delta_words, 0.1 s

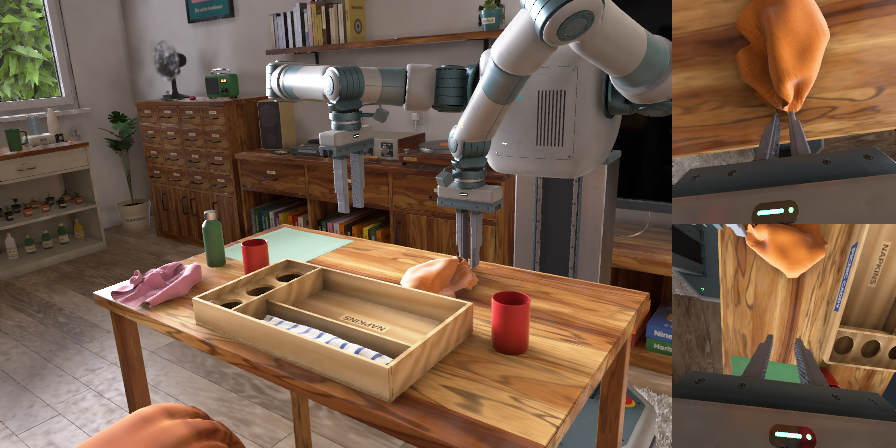R 14 307 1197, 0 100 0, -65 0 -76, 40. L 264 437 1156, 0 100 0, -77 0 64, 15. Base. Camera 460, -2 28 96, 100 6 0

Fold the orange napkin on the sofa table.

R right 0 L right 0 tipaway 0 open 14 B500500500
